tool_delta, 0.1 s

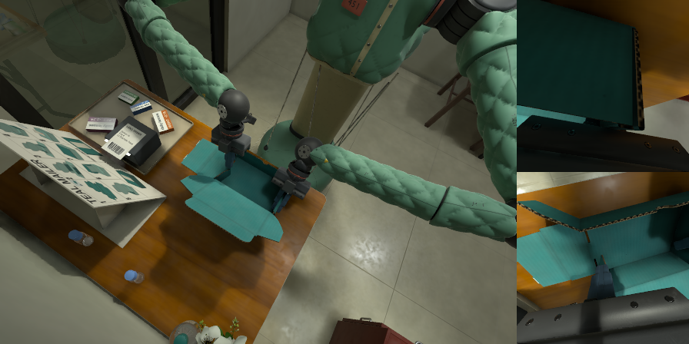R -4 740 401, -1 95 -31, 87 -14 -47, 0. L 157 783 275, -35 74 -58, 86 1 -51, 9. Base. Camera 1565, 11 89 45, 99 -12 0

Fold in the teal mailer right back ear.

R531483468503504500500 L501501504500496500498 B500500500
